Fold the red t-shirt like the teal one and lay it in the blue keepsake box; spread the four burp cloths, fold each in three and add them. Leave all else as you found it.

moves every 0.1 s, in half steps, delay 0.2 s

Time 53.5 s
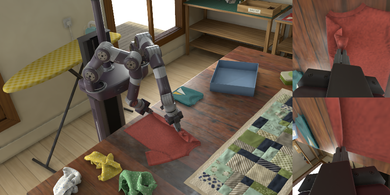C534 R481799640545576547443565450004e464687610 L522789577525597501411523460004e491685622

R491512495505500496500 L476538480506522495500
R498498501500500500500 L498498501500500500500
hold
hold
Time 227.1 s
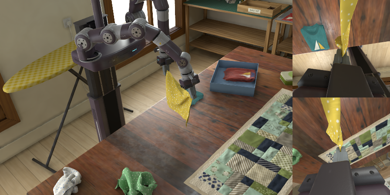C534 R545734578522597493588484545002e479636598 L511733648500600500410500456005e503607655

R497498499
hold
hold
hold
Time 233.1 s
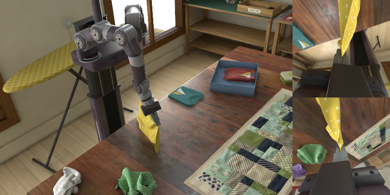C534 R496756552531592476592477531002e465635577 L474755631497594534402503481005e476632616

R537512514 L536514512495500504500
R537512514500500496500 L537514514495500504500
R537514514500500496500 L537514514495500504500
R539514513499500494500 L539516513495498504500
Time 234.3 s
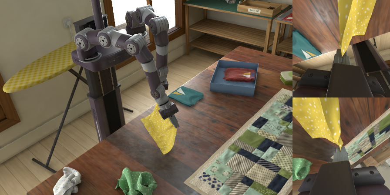C534 R521767560540589479589468531002e474651585 L499767638486596524403491479005e506642624

hold
hold
hold
hold
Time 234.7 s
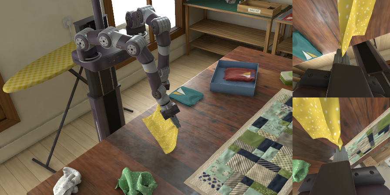C534 R521767560540589479589467531002e474651585 L499767638487596524402491480005e506642624

R499504503 L499504503
R499516503e502520499 L499516503e503520501
R498534501e502536499 L498534501e502536499
R498546501e500548500 L498544501e501548497
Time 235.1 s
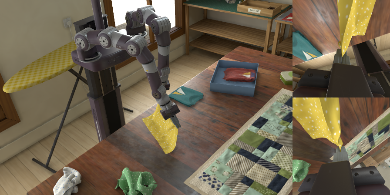C534 R522768560540589479589467531002e474652585 L499767638486596524402491480005e506643624

R498544501499500498500e500548500 L498544501e502546499
R499538503e500542500 L498540501e502542499
R499534503e500538500 L498536501e502538499
R499530503e500536500 L499530503e501534502
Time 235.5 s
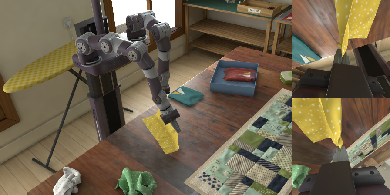C534 R521778560540589479589467531002e474662585 L499777638486596524402491480005e506654623

R498532501e499536498 L499532503e501536502
R498528501e499532498 L498530501e501532502
R498514501e498520501 Le499518503
Re500506500
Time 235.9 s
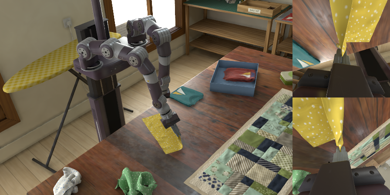C534 R521785560540589479589467532002e474669585 L499784638487596524402491480005e506661624

hold
L499500503
Re498506501 Le503504501
hold
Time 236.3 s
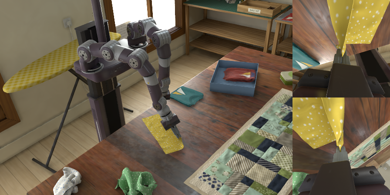C534 R521786560540589479589467532002e474670585 L499785638487596524402491480005e506661624

hold
hold
hold
R514506507 L514506507497500499500
R531516510501498497500 L531514510494500501500
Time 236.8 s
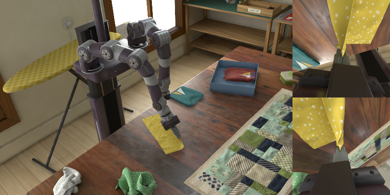C534 R521786560540589479589467532002e474670585 L499785638487596524402491480005e506661624

R537520514500498496500 L536520512493498499500
R537520514 L535520510493498499500
R534520511500500496500 L533520509493500499500
R531520510502498495500 L531520510493500499500
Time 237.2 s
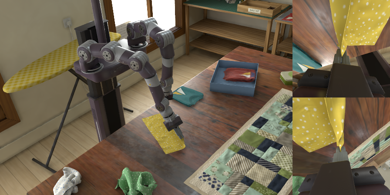C534 R527789562542589479588466532002e475675587 L504788640486597521403491480005e512663627

R529522511 L528522509493500499500
R527522512500500496500 L526522508495500498500
R526524510 L526524508
R525524511500500496500 L523526507497500497500
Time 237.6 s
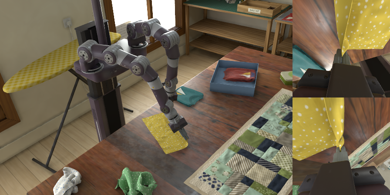C534 R534795564544588481587464532002e475685590 L512794642486598515403490480005e520669633

R522526510 L523528507
R521524508 L519526507496500500500
R511516506 L512516503497500499500
R504504505499500498500
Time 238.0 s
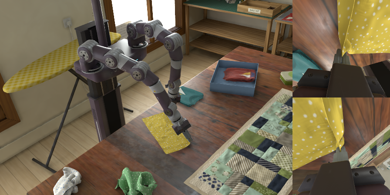C534 R540800565545587481587462532002e474696593 L517800643487598513403490480005e524675637

R499496503
hold
hold
hold
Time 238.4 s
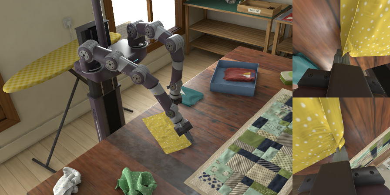C534 R541802566546587481586461532002e473697593 L518801644488598512403490480005e524675637

R498498501500500500510 L496498502499498498510
R496496500499500498516 L496498502499496498513
L496500500498496496500
R496496502499500498509 L496500500498496496510
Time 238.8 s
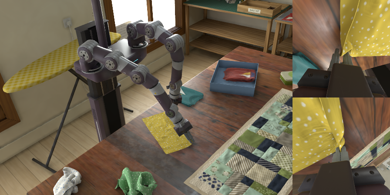C534 R541802566546586481586461532018e474697593 L518801644488599512403491479018e524675637

L497500499498496496500
R497496503499500498500 L500500500498496496500
R499498507498500496500 L502502499496496495500e505504496
R500498511500500496500 L503506497495498494500
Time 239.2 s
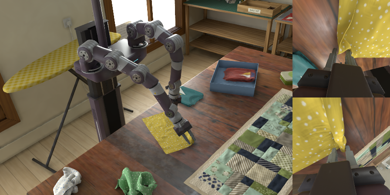C534 R541801566547586481586460533027e474696593 L518801643490599510403492476028e524675637

R506496513499500494500 L509504496495500494500
R514496511499500492500 L517500499496500495500
R521496513498500490500 L525498502496500495500
R526496515498498490500 L529498507496500495500
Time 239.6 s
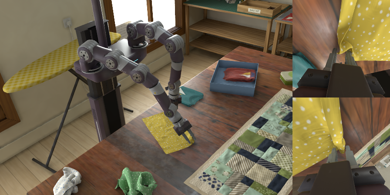C534 R542801567551584480584457533027e474697594 L520802643493600506403495475028e525676638

R531496515498498490500 L533498509496500495500
R533496514500500489500 L534498511496500495500
R498498501500500500500 L498498501500500500500
hold
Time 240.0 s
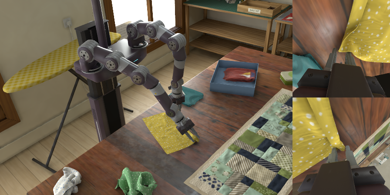C534 R548801570556580480581452534027e473700596 L526802644496600503403497475028e528676641

R488496497
hold
hold
hold
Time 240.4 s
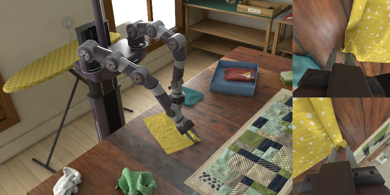C534 R547801569555581480581453534027e473700596 L525802644496600504403497475028e528676641

hold
hold
R496496502e504496498 L497496499e499500498
Re507494497 Le499500498
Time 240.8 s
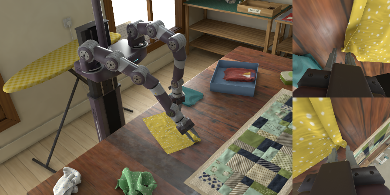C534 R547801569555581480581453534027e473700596 L525802644495600504403497475028e528676641

R498496501e509492496 Le500500500
Re509492496 Le502500499
Re512492497 Le500500500
Re510492498 Le499500503
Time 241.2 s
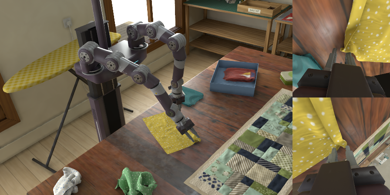C534 R547801570555581480581453534027e475698596 L525802644496600504403497475028e528676641

Re507494497 Le499502503
Re505496498 Le500500500
R498496501e504498498 Le500502500
Re502500499 Le498502501
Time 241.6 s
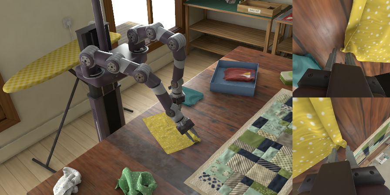C534 R547801569555581480581453534027e477697595 L525802644496600504403497475028e528676641

hold
Re500504500 Le500502500
hold
hold
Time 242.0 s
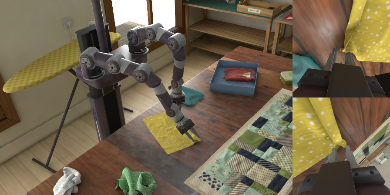C534 R547801569555581480581453534027e478696595 L525802644496600504403497475028e527675641

hold
Re500504500 Le500502500
hold
Re500502500 Le500502500
hold
Re500502500 Le500502500
Re500502500 Le500502500
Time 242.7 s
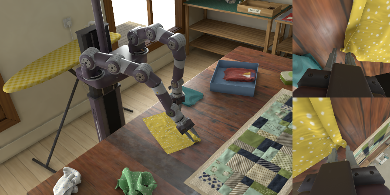C534 R547801570555581480581453534027e478696595 L525802644495600504403497475028e527676641

hold
hold
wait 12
R496482502506508504500 L500482500499512498504
R492466501513516505497 L503466501497524497508
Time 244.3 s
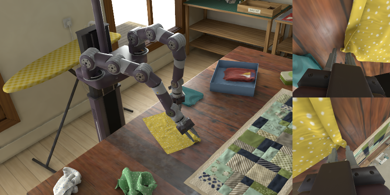C534 R547801569555581480581453534027e478696595 L525802644495600504403497475028e527676641

R492458501516520506500 L503460501496528495500
R490464502517520508500 L500466500496528495504
R493472503517518508500 L501474497497526497500
R489482500514518507500 L503482497497522499500
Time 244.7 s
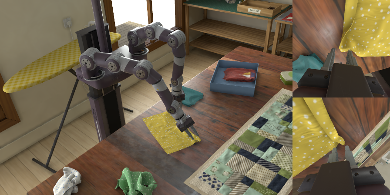C534 R546795570550584481586454521024e479688594 L526796644498600502400498491040e527669642

R487486499511518506500 L502486495499522498505
R481490497512524508497 L503488488499528498500
R472492495513532510500 L504490479499534498505
R460494494514536511500 L504492465500536500500
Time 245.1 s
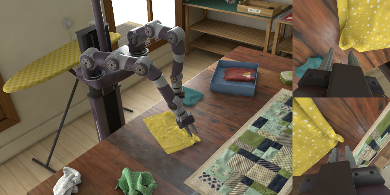C534 R544791570544589484590456504024e479684594 L527793643500600500400500509045e526666642

R447496495516536511500 L507492453500536500505
R439496492516534511500 L507492442500534500500
R435498492516534511497 L508494435500534500505
R431496494516534511500 L509494428499536498500
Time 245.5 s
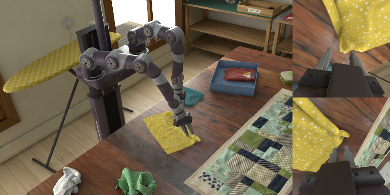C534 R536790568533593484591464477021e478679592 L529791635500600500406500534055e523665638

R430496494516534511500 L509496426499536498505
R430498496516536511500 L507494422500536500500
R436500500516536511500 L506496425500536500505
R444500503516534511500 L506496430498534501500
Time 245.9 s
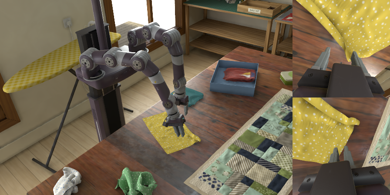C534 R522790567522597488584475452018e476673588 L531790620500600500418500557065e518666632

R451500509514534511497 L504500435498534501500
R456504513511532510500 L501504434497530499500
R459510516508530507500 L498508433499526498500
R460516518506530508500 L498514431500524500500
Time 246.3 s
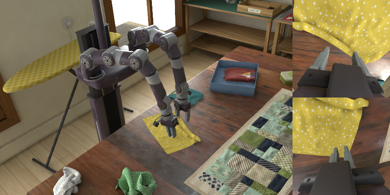C534 R511790568512599493570487430015e474671586 L532790605500600501435499576070e514671627

R460524518506530508500 L498520431498524501500
R464528518508530507500 L497524434497524499500
R470528516507532506500 L496524443497526499500
R477526512505532506500 L496524458499526498500
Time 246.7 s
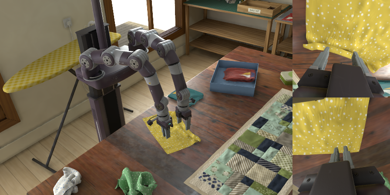C534 R503794570506600496556493417015e474672586 L532793592500600501448499585070e511678624

R484524509505526506500 L497520475497522499500
R492522506504514505500 L500518489498512501500
R497520503 L501514497
R501516502 L499514503
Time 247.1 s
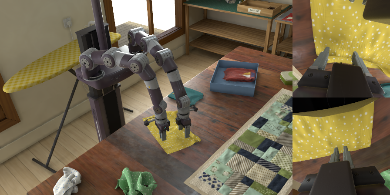C534 R498800573500600500535500406015e474678585 L532799582500600500465500594070e508691622

R499514503 L499512503
R498514501 L498512501
R498512501 L499510503
hold
